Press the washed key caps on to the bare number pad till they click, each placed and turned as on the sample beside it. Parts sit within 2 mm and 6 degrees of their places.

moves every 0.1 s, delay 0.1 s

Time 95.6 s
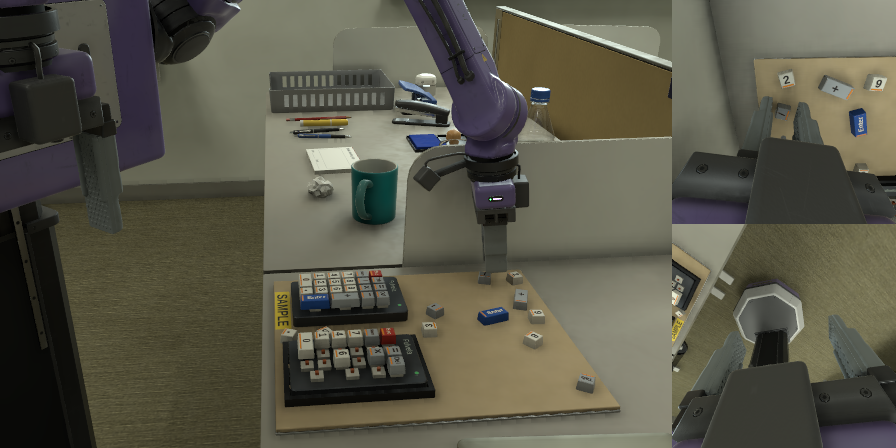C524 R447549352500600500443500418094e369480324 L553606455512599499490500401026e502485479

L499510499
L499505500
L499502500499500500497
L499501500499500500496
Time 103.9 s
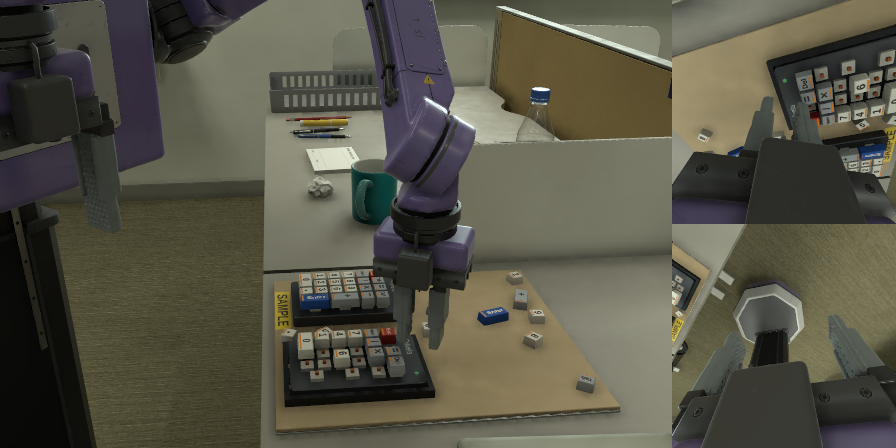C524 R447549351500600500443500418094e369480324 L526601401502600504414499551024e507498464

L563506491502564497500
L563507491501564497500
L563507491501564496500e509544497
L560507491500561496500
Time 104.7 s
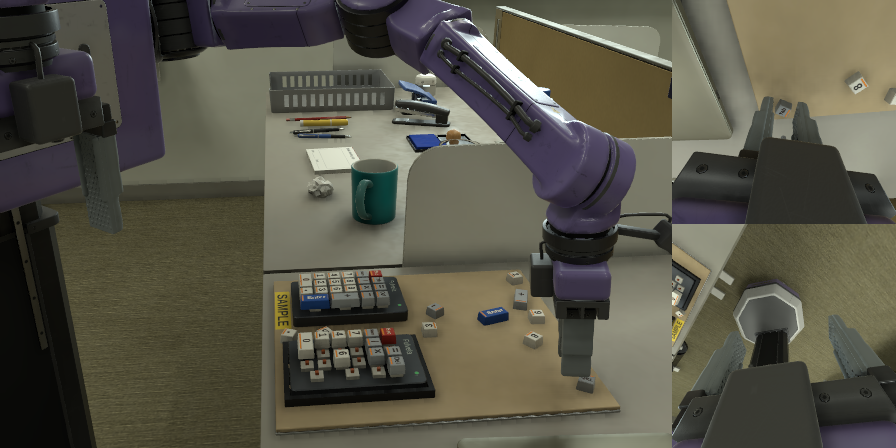C524 R447549351500600500443500418094e369480324 L565605396510599497532500595024e511524459

hold
hold
hold
L500500499
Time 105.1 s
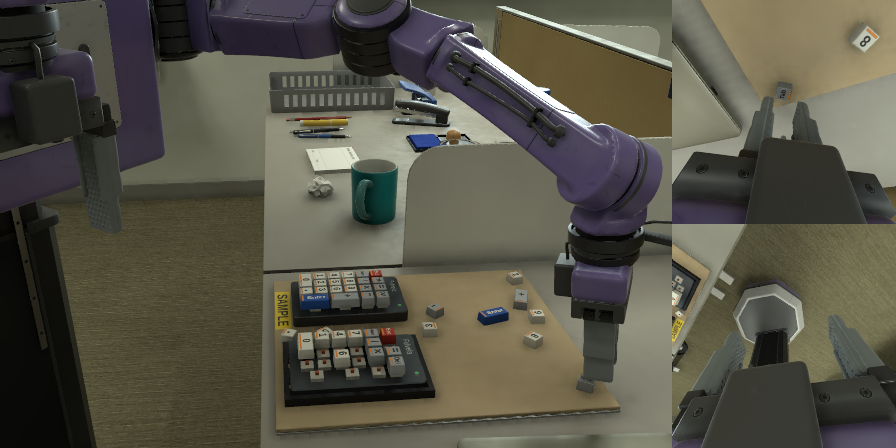C524 R447549351500600500443500418094e369480324 L569606395510599495544500590024e510526458

hold
hold
L500506498499501500500
L500512498
L499514498
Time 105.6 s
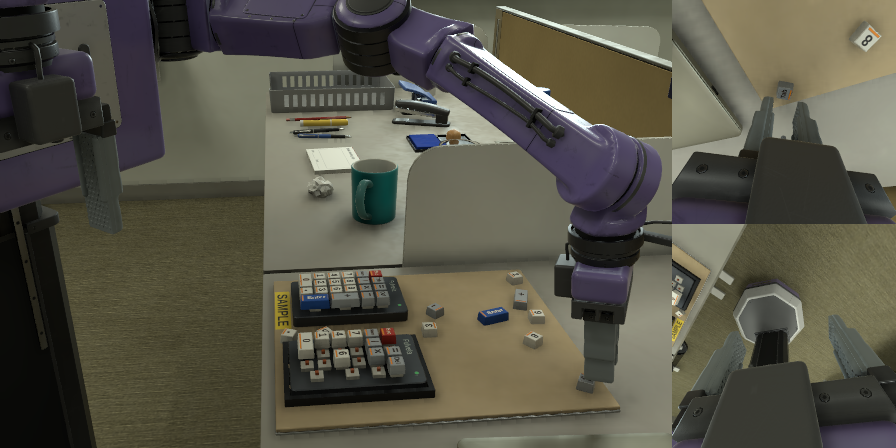C524 R447549351500600500443500418094e369480324 L569606395511599495544500590024e510527457

L500511499
L500505500
L500502500500500499497
hold
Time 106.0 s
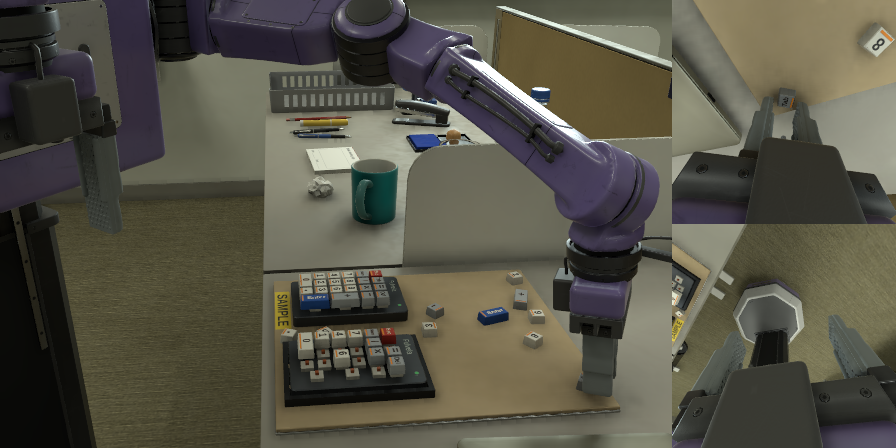C524 R447549351500600500443500418094e369480324 L569610394511599494545500589024e510528457

L500500500500500500497
hold
L500500500500500500497
hold
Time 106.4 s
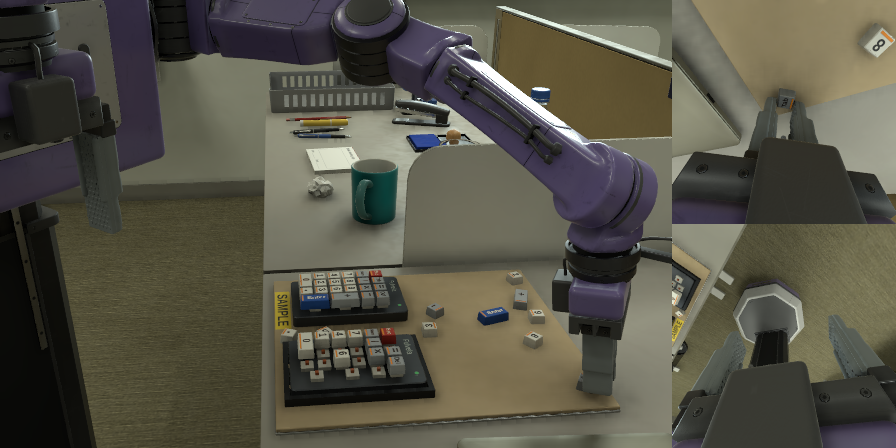C524 R447549351500600500443500418094e369480324 L569610394511599494545500589016e510528457

L499498500
L499488500500500500497
L499477500
L496470501500496500496
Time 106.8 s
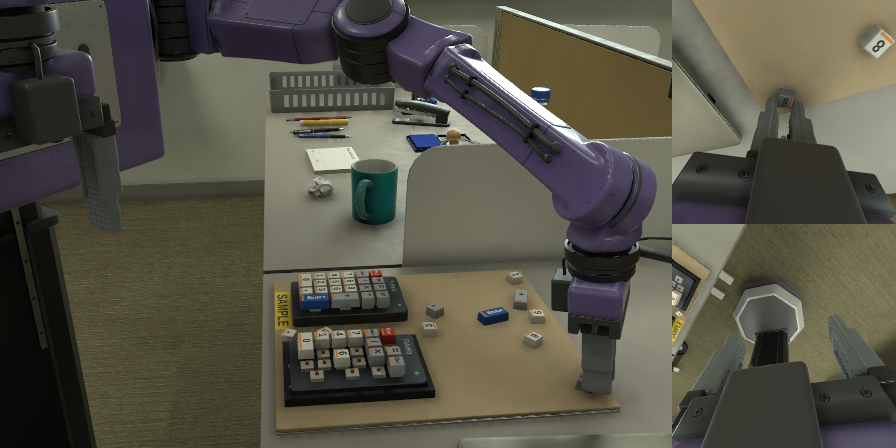C524 R447549351500600500443500418094e369480324 L568608394511599494545500589016e510526458

L491472503500490500509
L482479505500481500500
L475487507500472501500e502475517
L466493509500463501500e501474516
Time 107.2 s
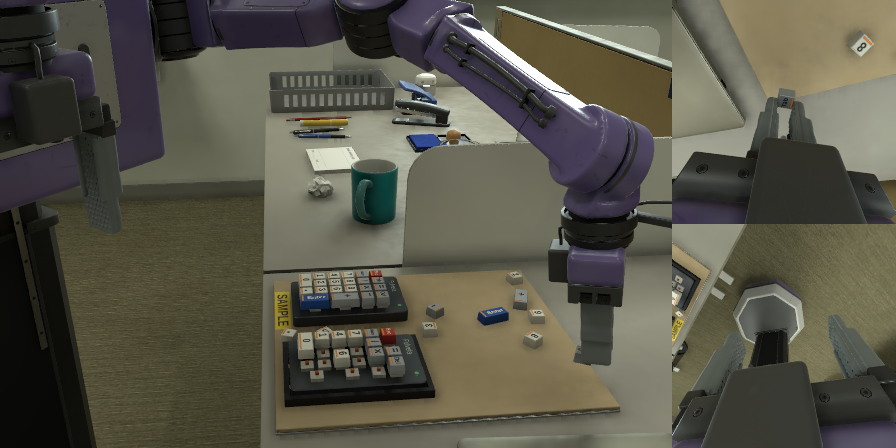C524 R447549351500600500443500418094e369480324 L565599395512599495533500595016e511517462

L460497510500456501500
L454499511501450501500
L451500513501446501500
L448500513501442501500
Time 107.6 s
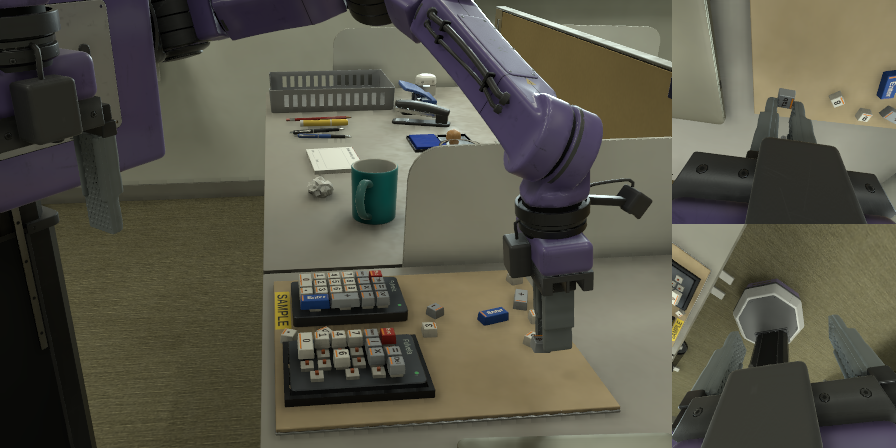C524 R447549352500600500443500418094e369480324 L552598398513599501483501599016e510507466

L447501514501441501500e488467495
L446501513500441501500e487469493
L447500514500442501500e485470492
L450500513500444500500e484472491
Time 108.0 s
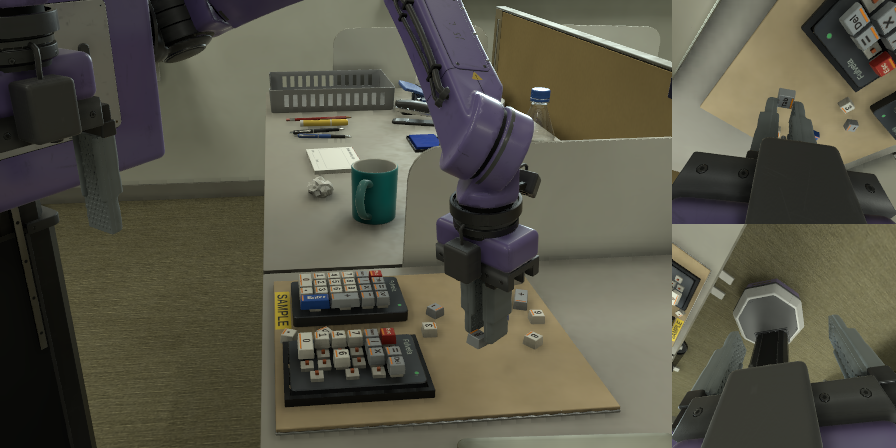C524 R447549351500600500443500418094e369480324 L534598403509599508425501567016e506496464

L453500512501448500500
L459500510501454501500
L465501508501461501500
L474501506500470501500
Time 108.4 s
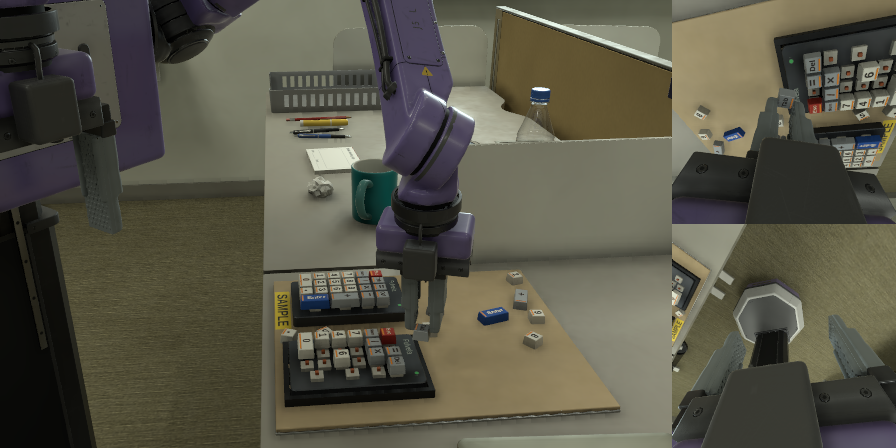C524 R447549351500600500443500418094e369480324 L519598407502599512401501514016e500488461

L481502504500479500500
hold
L495501501500495500500
hold
